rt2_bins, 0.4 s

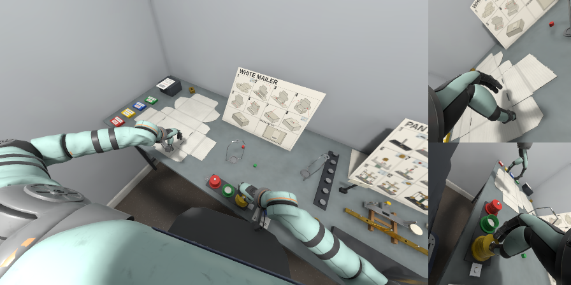R 271 -32 68, 0 0 -100, 62 79 0, 12, tips 13 27 104, 17 50 104, 3 52 105. L 410 317 103, 0 -1 -100, -100 10 0, 53, tips 12 -6 105, 18 -72 105, 3 -72 105. Base. Head 17 52. Camera 92 24 656, 55 18 -82, 29 -96 -2

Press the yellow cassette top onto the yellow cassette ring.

0 128 128 121 128 128 128 203 127 125 129 128 131 129 128 130 129 128 128 128 128 128 128 86 128 128 128 128 128 128 128 128 128 128 128 128 128 128
